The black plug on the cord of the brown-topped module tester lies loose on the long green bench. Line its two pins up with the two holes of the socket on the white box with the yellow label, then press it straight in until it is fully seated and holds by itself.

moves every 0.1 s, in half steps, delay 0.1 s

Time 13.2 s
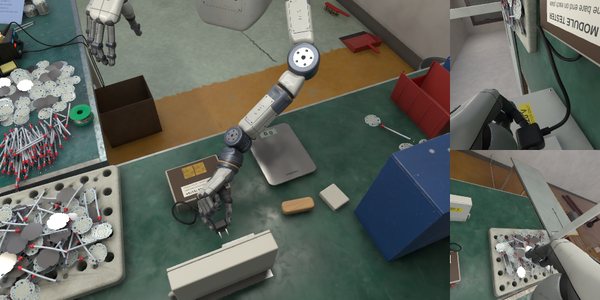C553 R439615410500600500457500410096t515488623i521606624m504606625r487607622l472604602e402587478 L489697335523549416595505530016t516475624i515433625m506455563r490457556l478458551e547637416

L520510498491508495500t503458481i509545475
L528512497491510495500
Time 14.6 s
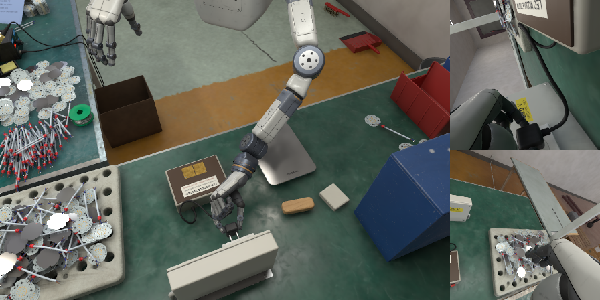C553 R439615410500600500457500410096t515488623i521606624m504606625r487607622l472604602e402587478 L496700334517540410598506521016t515475624i515433625m506455563r490457556l478458551e551641419

L504500489
L504500487
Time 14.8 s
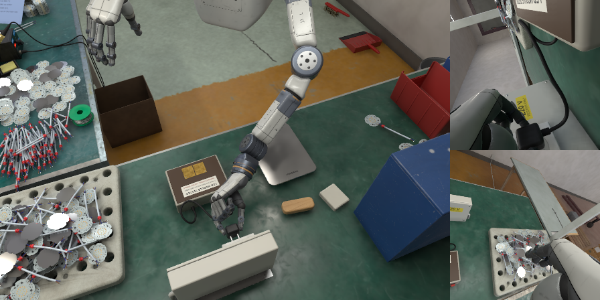C553 R439615410500600500457500410096t515488623i521606624m504606625r487607622l472604602e402587478 L496700333518539410597507522016t515475624i515433625m506455563r490457556l478458551e550641420

L504500487
L506500487
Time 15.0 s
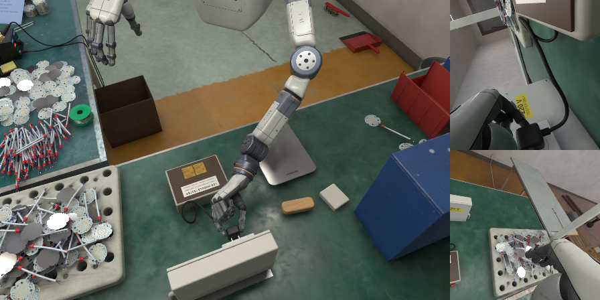C553 R439615410500600500457500410096t515488623i521606624m504606625r487607622l472604602e402587478 L497700332518539410597507522016t515475624i515433625m506455563r490457556l478458551e549641419

hold
hold
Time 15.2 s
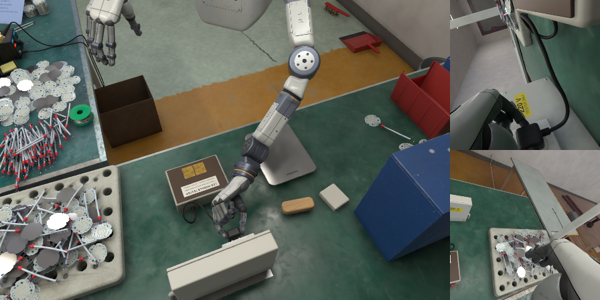C553 R439615410500600500457500410096t515488623i521606624m504606625r487607622l472604602e402587478 L497700330518539410597507522016t515475624i515433625m506455563r490457556l478458551e548641419

hold
L505498491
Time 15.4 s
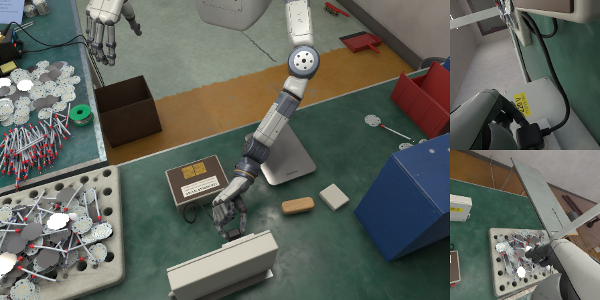C553 R439615410500600500457500410096t515488623i521606624m504606625r487607622l472604602e402587478 L497700330518539410597507522016t515475624i515433625m506455563r490457556l478458551e548641419

L507498484
L509498480
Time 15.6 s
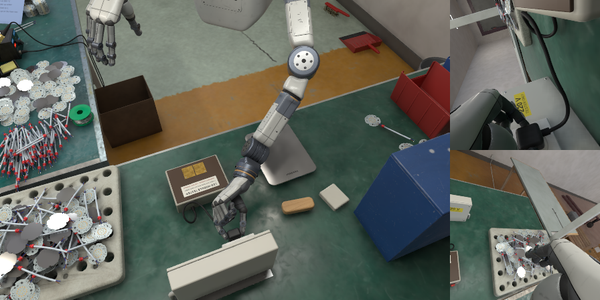C553 R439615410500600500457500410096t515488623i521606624m504606625r487607622l472604602e402587478 L497700330518539410597507522016t515475624i515433625m506455563r490457556l478458551e547641419

L510498478
L510498478
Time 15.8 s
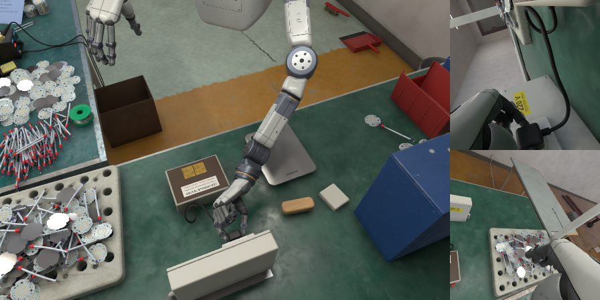C553 R439615410500600500457500410096t515488623i521606624m504606625r487607622l472604602e402587478 L498700328517540410597507522016t515475624i515433625m506455563r490457556l478458551e545641419

L512498474t505457480i508544476
hold
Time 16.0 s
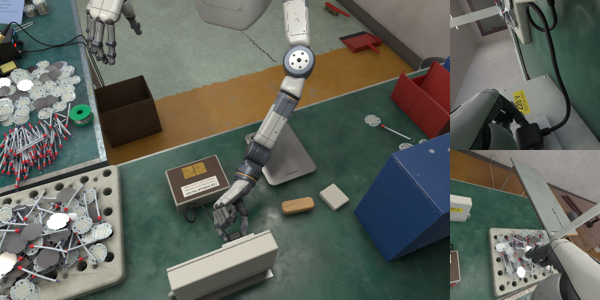C553 R439615410500600500457500410096t515488623i521606624m504606625r487607622l472604602e402587478 L498700328517540410597507522016t515475624i515434625m506455563r490457556l478458551e544640419

hold
hold
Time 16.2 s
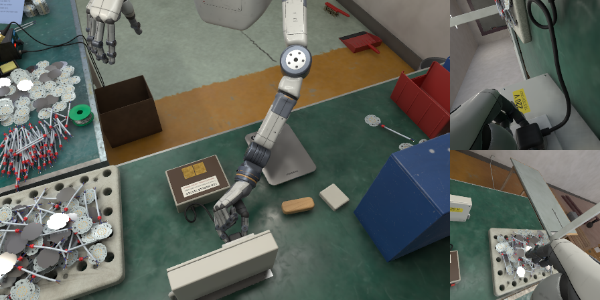C553 R439615410500600500457500410096t515488623i521606624m504606625r487607622l472604602e402587478 L498700326518540410597507522016t515476624i516434625m506455563r490457556l478458551e543640419

hold
L509498484498504498500
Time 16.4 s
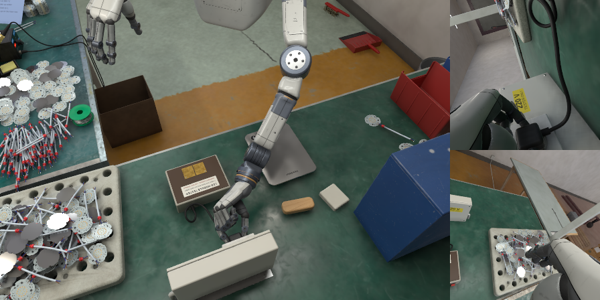C553 R439615410500600500457500410096t515488623i521606624m504606625r487607622l472604602e402587478 L498700326518540410597507522016t515476624i516434625m506455563r490457556l478458551e542640419

L511498484500506500500
L511498484500508500500
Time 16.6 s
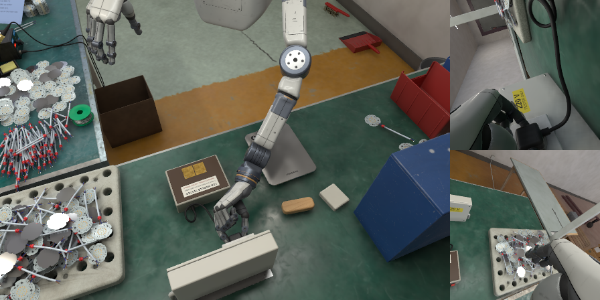C553 R439615410500600500457500410096t515488623i521606624m504606625r487607622l472604602e402587478 L498700326517539410598506521016t515476624i516434625m506455563r490457556l478458551e542640418

L511498482498508500500
L511498482
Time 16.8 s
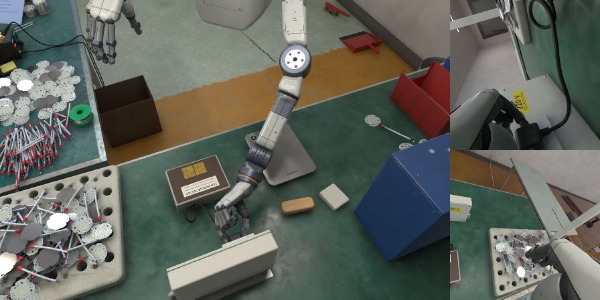C553 R439615411500600500457500410096t515488623i521606624m504606625r487607622l472604602e402587478 L498700326514540409598506518016t515475624i515434625m506455563r490457556l478458551e542640418

hold
hold
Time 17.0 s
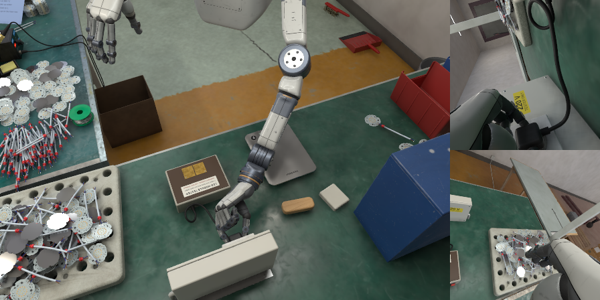C553 R439614411500600500457500410096t515488623i521606624m504606625r487607622l472604602e402587478 L498700326513539409598507517016t516475623i515433625m506455563r490457556l478458551e542639418

L507500493t503467488i506535485
L502500502t501488497i502513497
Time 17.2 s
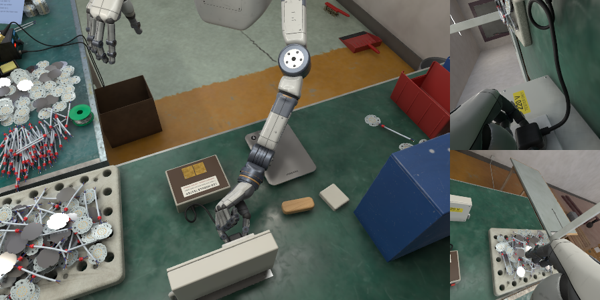C553 R439614411500600500457500410096t515488623i521606624m504606625r487607622l472604602e402587478 L498700326513539409598507517016t516475623i515433625m506455563r490457556l478458551e542640418

L502500502t500501500i500499500
L502500502t500503500i500497500
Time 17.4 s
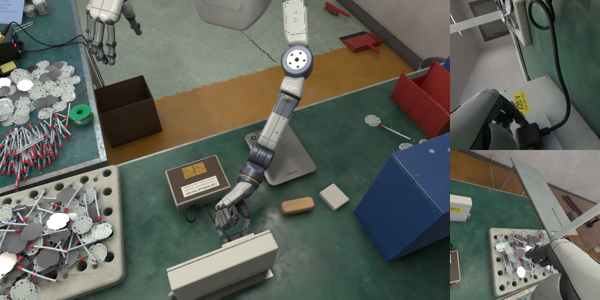C553 R439615410500600500457500410096t515488623i521606624m504606625r487607622l472604602e402587478 L498700327513539409598507517017t515475623i515433625m506455563r490457556l478458551e544640418

L498500511t500505500i500496500
L492500522t500511501i500490500m500501505r500500503l501502502
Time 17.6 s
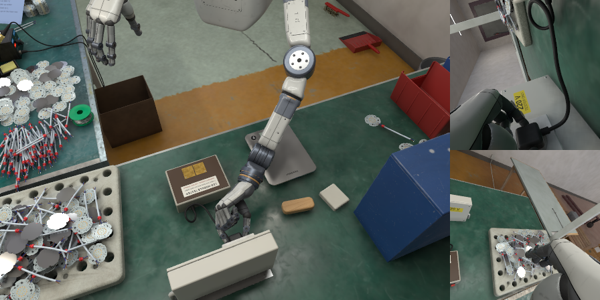C553 R439615410500600500457500410096t515488623i521606624m504606625r487607622l472604602e402587478 L498700327513539409598507517019t515477623i515430626m506455563r490457556l478458551e545640418

L491500528t500509501i500490500m500502507r500501504l500501503
L489498528t500505501i500494500m500502508r500502507l501502506
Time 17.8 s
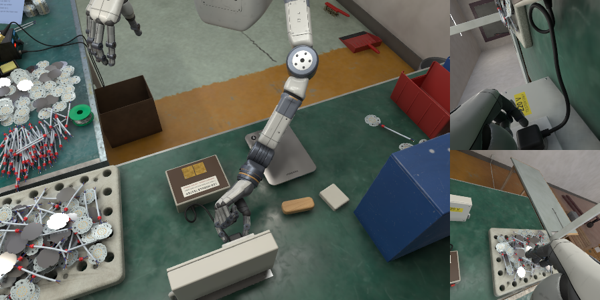C553 R439615410500600500457500410096t515488623i521606624m504606625r487607622l472604602e402587478 L498700329513539409598507517025t515481623i515427626m506456563r490457556l478459551e548640419

L491500528i500499500m500500506r500501504l500501504
L492500524t500499500m500499505r500499504
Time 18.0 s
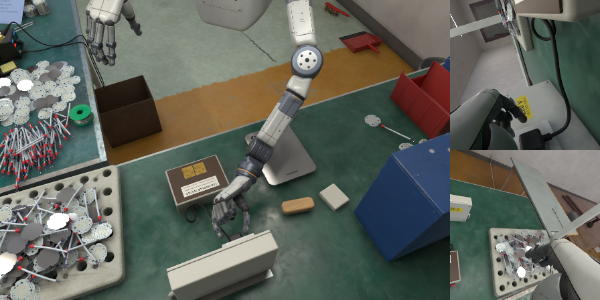C553 R439615410500600500457500410096t515488623i521606624m504606625r487607622l472604602e402587478 L497700332513539409598507517033t515486624i515420626m506457569r490458560l478460554e550641419

L494502513r500500502l500500502
L497500505r500500502
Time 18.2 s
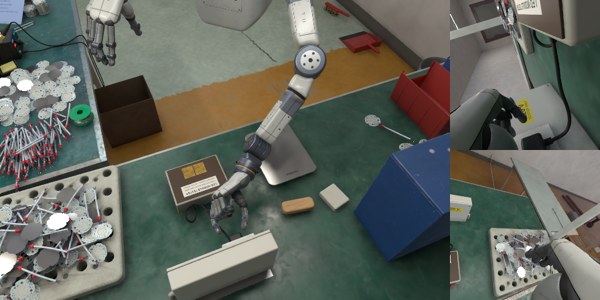C553 R439615410500600500457500410096t515488623i521606624m504606625r487607622l472604602e402587478 L496700334513539409598507517032t515486624i515421626m506457572r490459563l478461557e552641420

hold
Lr500501501l501500501
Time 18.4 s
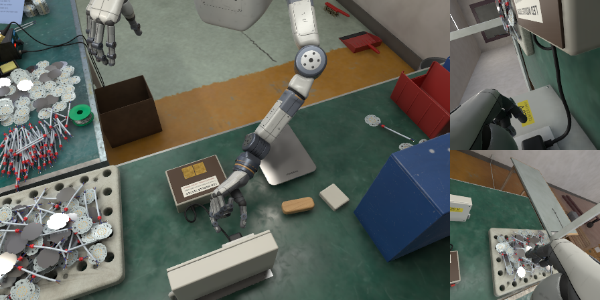C553 R439615410500600500457500410096t515488623i521606624m504606625r487607622l472604602e402587478 L495700335513539409598507517032t515485624i515421626m506456574r490459564l478461558e552641420

L498498502r500501501
L494480511l500500501
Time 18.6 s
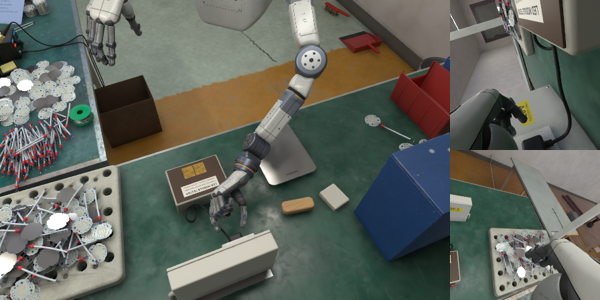C553 R439615410500600500457500410096t515488623i521606624m504606625r487607622l472604602e402587478 L495700335513539409598507517032t515485624i515421626m506456574r490459565l478461558e552641420

L492460524r500500501
L489448532r500500501
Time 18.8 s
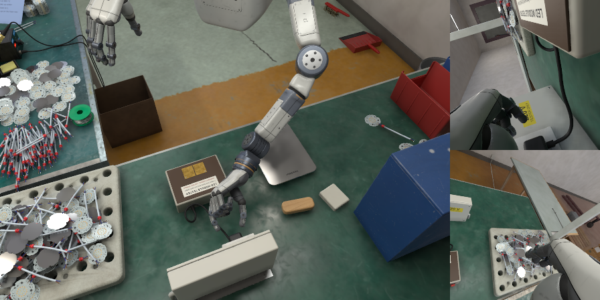C553 R439615410500600500457500410096t515488623i521606624m504606625r487607622l472604602e402587478 L495698336513539409598507517032t515485624i515421626m506456574r490460565l479461559e554640420

L488446535
L489454528
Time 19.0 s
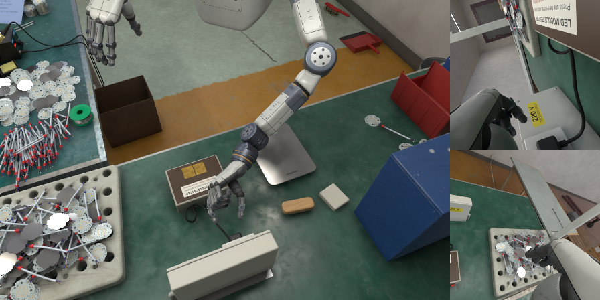C553 R439615410500600500457500410096t515488623i521606624m504606625r487607622l472604602e402587478 L494693340513539409598507517032t515485624i515421626m506456574r490459566l478461559e559638419

L492466522
L496482513
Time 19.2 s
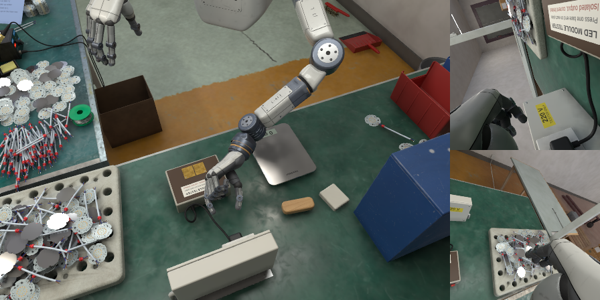C553 R439615410500600500457500410096t515488623i521606624m504606625r487607622l472604602e402587478 L493687343513539409598507517032t515485624i515421626m506456574r490460566l478461559e562635419

hold
hold
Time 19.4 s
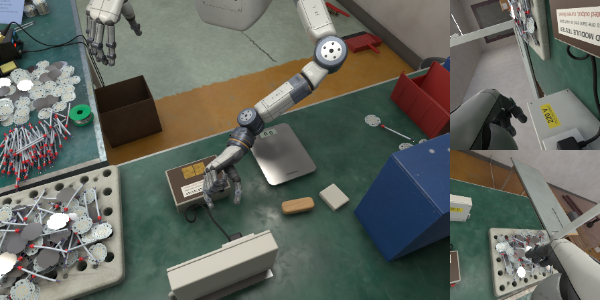C553 R439615410500600500457500410096t515488623i521606624m504606625r487607622l472604602e402587478 L492685345513539409598507517032t515485624i515421626m506456574r490460566l478461559e563634419

hold
hold
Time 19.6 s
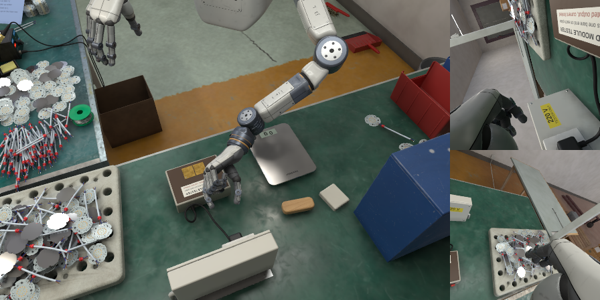C553 R439615410500600500457500410096t515488623i521606624m504606625r487607622l472604602e402587478 L492685345513539409598507517032t515485624i515421626m506456574r490460566l478461559e563634419

hold
hold
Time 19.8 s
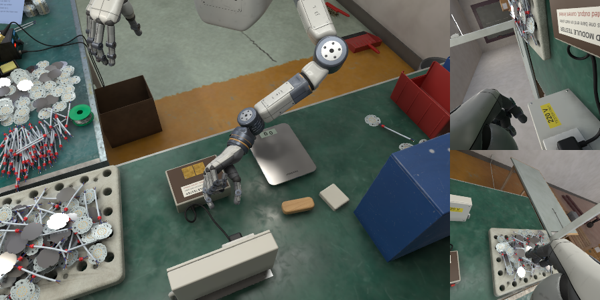C553 R439615410500600500457500410096t515488623i521606624m504606625r487607622l472604602e402587478 L492685345513539409598507517032t515485624i515421626m506456574r490460566l478461559e563634419

hold
hold
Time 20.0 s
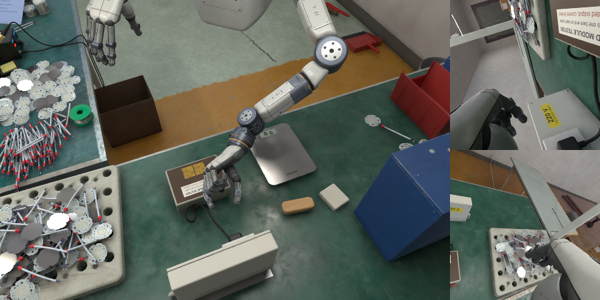C553 R439615410500600500457500410096t515488623i521606624m504606625r487607622l472604602e402587478 L492685345513539409598507517032t515485624i515421626m506456574r490460566l478461559e563634419

hold
hold
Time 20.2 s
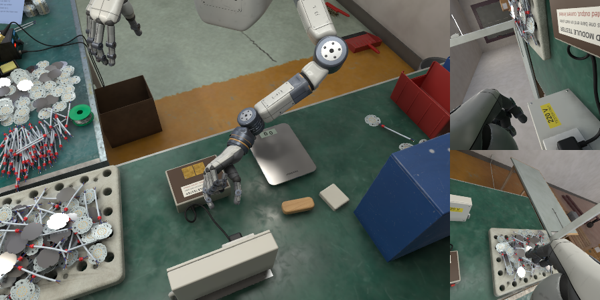C553 R439615410500600500457500410096t515488623i521606624m504606625r487607622l472604602e402587478 L492685345513539409598507517032t515485624i515421626m506456574r490460566l478461559e563634419

done
